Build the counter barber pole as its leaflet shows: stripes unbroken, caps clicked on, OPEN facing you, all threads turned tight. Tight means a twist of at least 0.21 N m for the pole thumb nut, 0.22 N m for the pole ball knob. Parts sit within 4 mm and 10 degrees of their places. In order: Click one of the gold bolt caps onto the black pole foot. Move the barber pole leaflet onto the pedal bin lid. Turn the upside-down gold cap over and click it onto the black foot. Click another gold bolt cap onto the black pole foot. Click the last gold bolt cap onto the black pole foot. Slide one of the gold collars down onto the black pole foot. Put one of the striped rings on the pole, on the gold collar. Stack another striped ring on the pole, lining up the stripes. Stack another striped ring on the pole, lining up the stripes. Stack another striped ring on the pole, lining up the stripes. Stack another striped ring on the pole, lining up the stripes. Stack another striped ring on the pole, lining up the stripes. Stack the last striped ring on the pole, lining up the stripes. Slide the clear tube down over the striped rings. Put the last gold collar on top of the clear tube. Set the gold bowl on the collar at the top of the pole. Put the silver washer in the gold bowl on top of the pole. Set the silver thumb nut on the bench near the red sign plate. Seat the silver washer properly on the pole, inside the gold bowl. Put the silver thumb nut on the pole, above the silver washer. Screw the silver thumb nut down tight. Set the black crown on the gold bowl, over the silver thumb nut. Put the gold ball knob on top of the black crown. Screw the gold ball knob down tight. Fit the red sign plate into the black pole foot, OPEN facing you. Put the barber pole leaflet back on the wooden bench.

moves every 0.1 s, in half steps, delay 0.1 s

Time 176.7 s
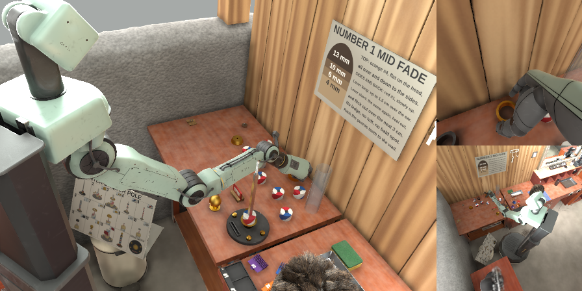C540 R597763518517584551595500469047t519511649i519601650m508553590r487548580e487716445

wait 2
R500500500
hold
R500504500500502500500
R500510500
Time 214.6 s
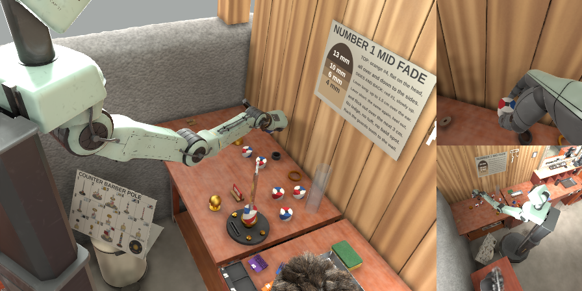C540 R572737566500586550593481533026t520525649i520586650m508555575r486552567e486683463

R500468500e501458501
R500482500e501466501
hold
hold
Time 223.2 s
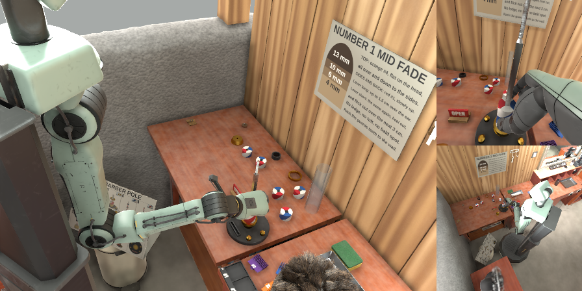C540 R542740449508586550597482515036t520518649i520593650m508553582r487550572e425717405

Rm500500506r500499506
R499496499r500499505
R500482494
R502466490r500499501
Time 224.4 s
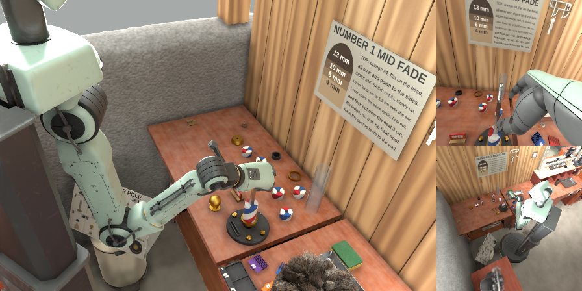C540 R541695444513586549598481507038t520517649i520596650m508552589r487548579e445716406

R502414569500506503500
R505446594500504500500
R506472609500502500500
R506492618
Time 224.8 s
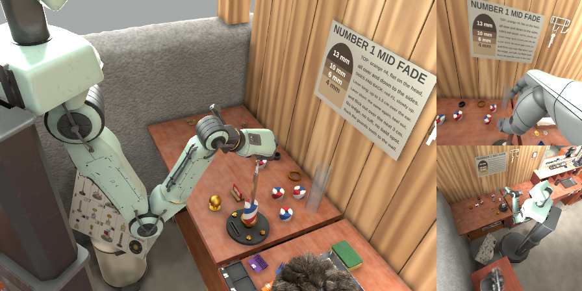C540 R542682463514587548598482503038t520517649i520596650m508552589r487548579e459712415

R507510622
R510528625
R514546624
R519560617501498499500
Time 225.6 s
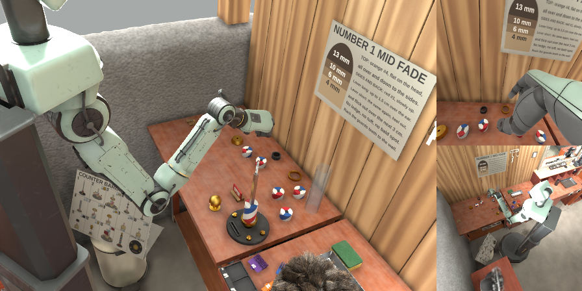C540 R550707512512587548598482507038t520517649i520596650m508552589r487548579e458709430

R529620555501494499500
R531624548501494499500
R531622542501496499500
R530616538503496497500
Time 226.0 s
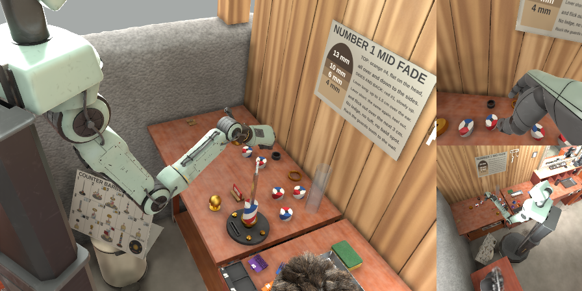C540 R556733523510587548598482512038t520517649i520596650m508552589r487548579e459709432

R523604531503496497500
R514592517501498499500
R507572507
R503550500
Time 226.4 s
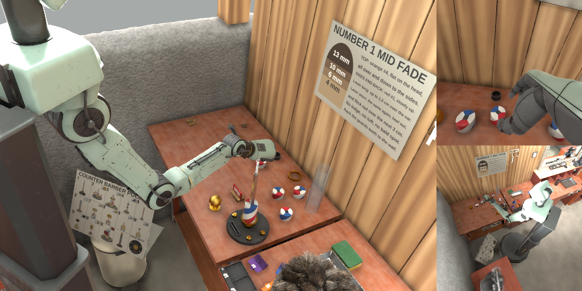C540 R559753529509587549597482514038t520517649i520596650m508552589r487548579e462707435

R502528496
R502512496
hold
R500500500
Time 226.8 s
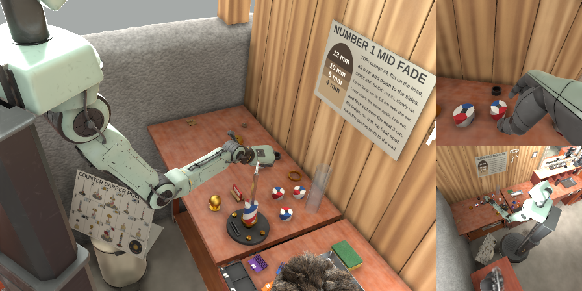C540 R560757528510586549597481514038t520517649i520596650m508552589r487548579e462707435

hold
R501502507
R508510520
R512520530501498501500
R509530530
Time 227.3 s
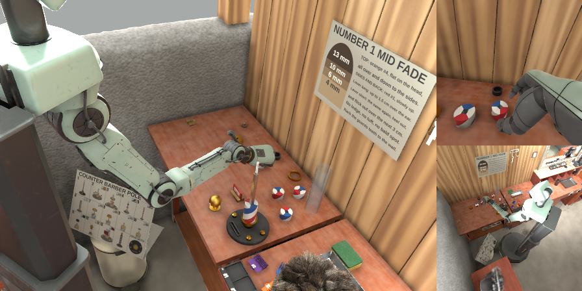C540 R561758532510586550597481514038t520517649i520596650m508552589r487548579e465704438

R506532521500500500500
R503528509
R500518500
hold
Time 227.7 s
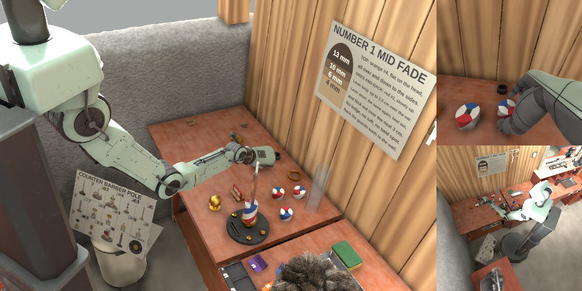C540 R562764535509586550597482514038t520517649i520596650m508552589r487548579e467702441

hold
Rt499501500i500499500
Rt499505500i500495500
hold
Rt499505500i500495500
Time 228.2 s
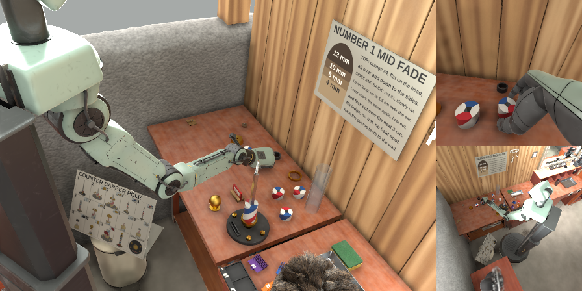C540 R562765535509586550597482514034t521519649i520593650m508552589r487548579e468702441

Rt499504500i500495500
Rt499504500i500495500
Rt499504500i500495500
Rt499505500i500499500
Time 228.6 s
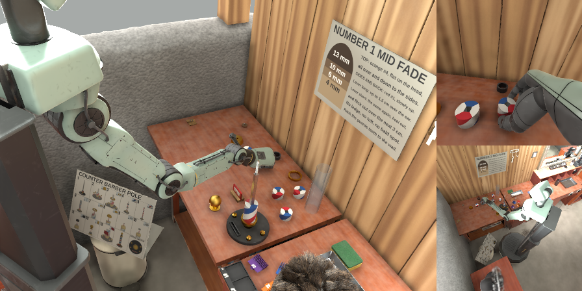C540 R562765535509586550597482514026t520524649i520587650m508552589r487548579e468702441

Rt499503499i500497499
Rt500506499i501493499m500500498r500501498
Rt500509498i501489498m500500496r500500496
hold
Rt500510498i501489498m500500496r500500497
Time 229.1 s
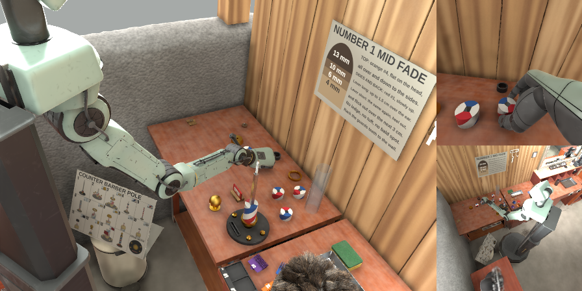C540 R562765535509586550597482514025t520525649i520586650m508552586r487548576e467702441

R501494501m500500496r500500497
R501488501m500500496r500500497
R500478500m500500496r500501497
R499474499m500500496r500501497
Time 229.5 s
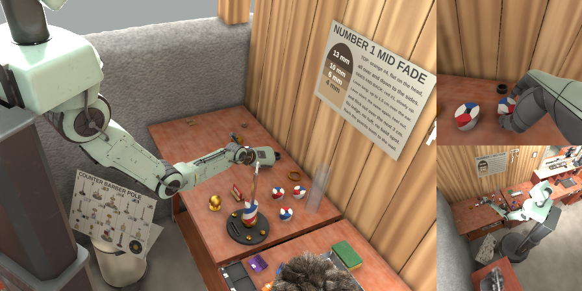C540 R562763535509586550597482514025t520525649i520586650m508552581r487549572e467702441

R500472500
R500476500i501490498m500501497r500501497
R500486500
hold
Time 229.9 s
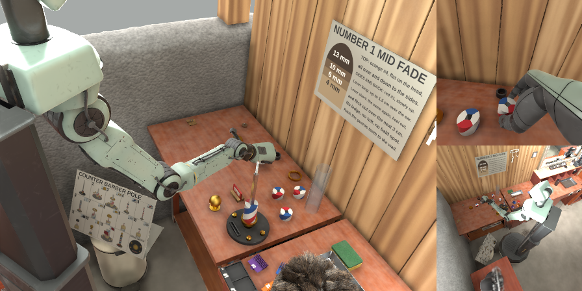C540 R562758535509586550597482514025t520525649i520585650m508553577r487550569e466703440

Rt501511498m500501499r500502499
hold
R500496500
R497488491500502500500
R496480481500506500500
R493466466500510500500
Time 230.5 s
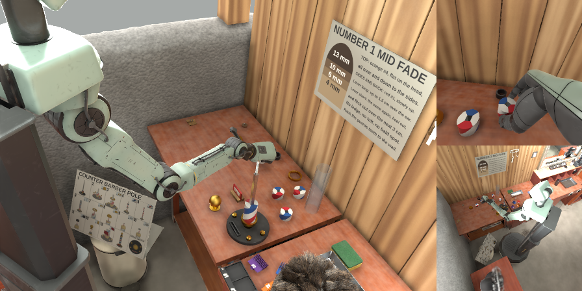C540 R562757534509586550597482513025t520525648i520585650m508554576r487552568e466704439

R489452453500512500500
R486436442500514500500
R485428434500516500500
R483420426500520500500
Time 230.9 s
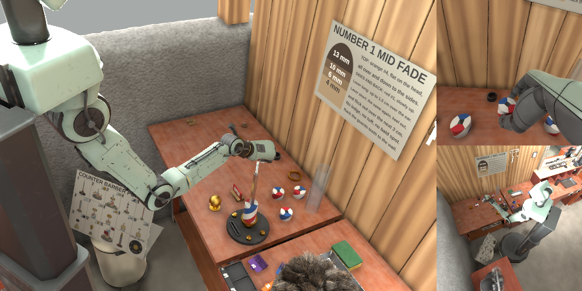C540 R560746524514586549598482504025t520525648i520585650m508554576r487552568e459708433

R482412419500520500500
R482408416499520501500
R482408416499522501500
R482410416499522501500
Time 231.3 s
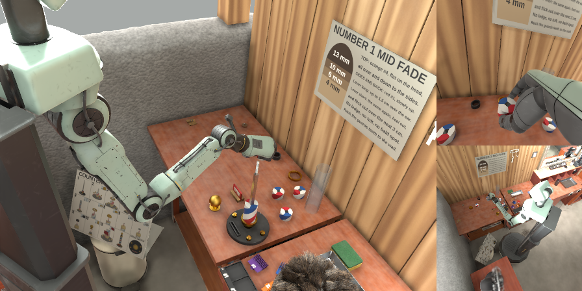C540 R556727507521586547598482489025t520525648i520585650m508554576r487552568e452712425

R482410416497520500500
R483408415497520500500
R483406415499520501500
R482408416499522501500
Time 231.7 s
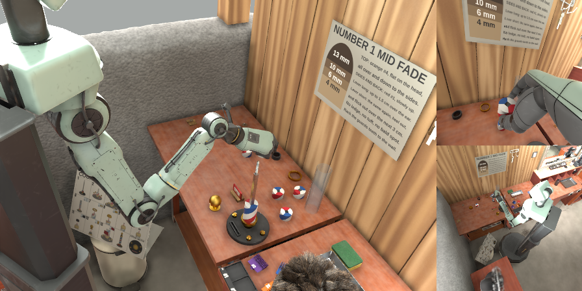C540 R552705485530586542594481472025t520525648i520585650m508554576r487552568e451713422

R482408413499522501500
R480410414499524501500
R478410414499526501500
R473420418499528501500
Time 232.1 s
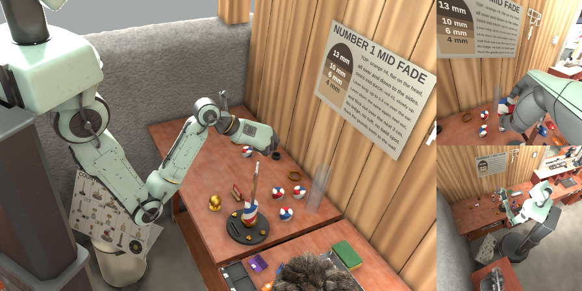C540 R548687468536586537589481458025t520525648i520585650m508554576r487552568e455712424

R470436427499532501500
R472470447499530501500
R478510468497522503500
R488528484496514501500
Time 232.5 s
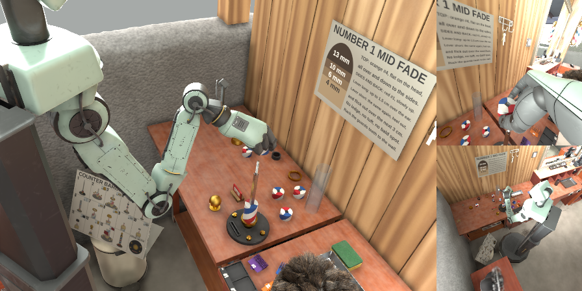C540 R542674451543586528576482438025t520525648i520585650m508554576r487552568e459710427

R495530494
R500520500
hold
R500500500
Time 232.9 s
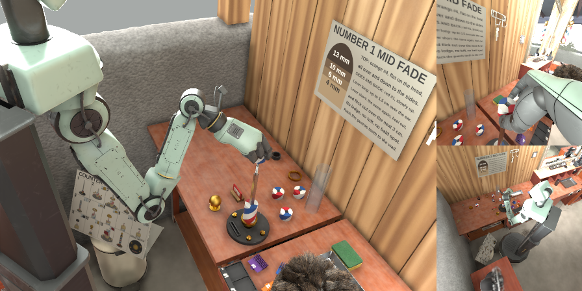C540 R541680450544586525574481435025t520525648i520585650m508554576r487552568e455711425

hold
Rt502511499
R501506499
R501518499501500501500
R501528499
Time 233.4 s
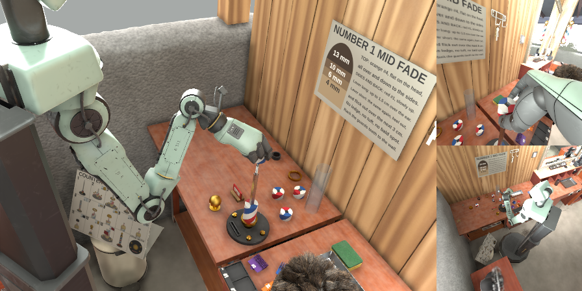C540 R541681450544586525574481435026t520525649i520585650m508554576r487552568e454712424

R500534500
R500540500
R497546500
R499544499
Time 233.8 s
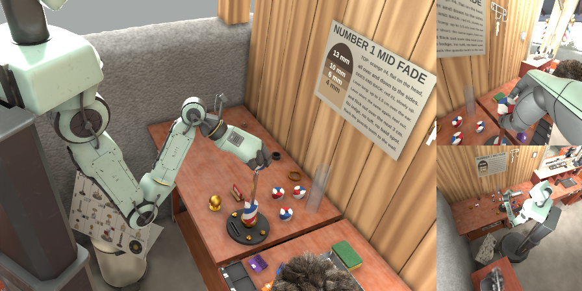C540 R541688450543586525574482435025t520525649i520585650m508554576r487552568e449714420

R500536500
R500530500
R499530501
R499530501
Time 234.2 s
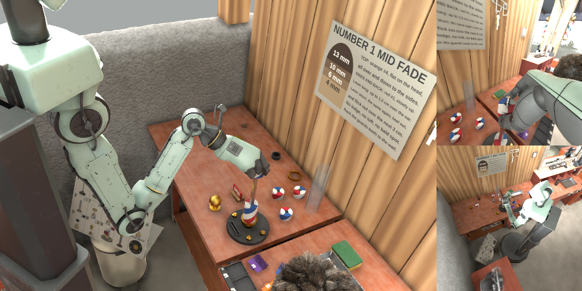C540 R541697450543586525574482435026t521525649i520585650m508554576r487552568e442716415

R500530500
R500530500
R500532500
R500530500
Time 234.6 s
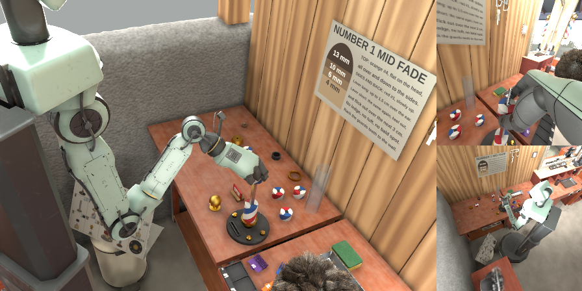C540 R541704450543586525574482435025t520525649i520585650m508554576r487552568e437716411

R500530500
R500530500
R500530500
R500530500
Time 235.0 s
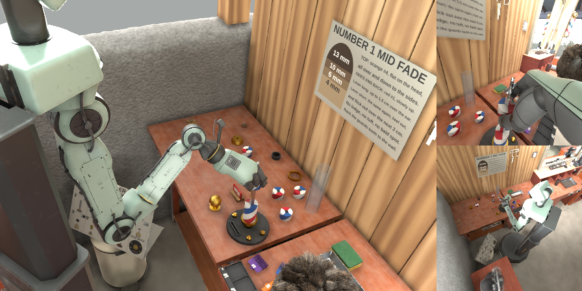C540 R541711450543586525574482435025t520525649i520585650m508554576r487552568e434717408

R500530500
R500530500
R500532500
R500530500
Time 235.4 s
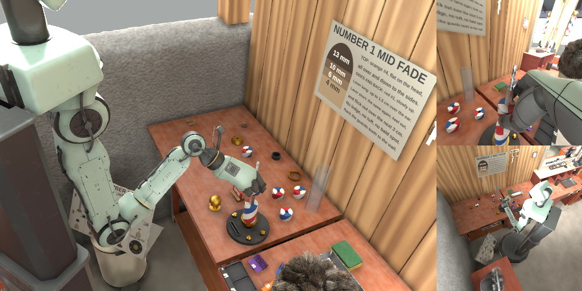C540 R541718450543586525574482435025t520525649i520585650m508554576r487552568e430717406

R500530500
R500530500
R500530500
R500530500
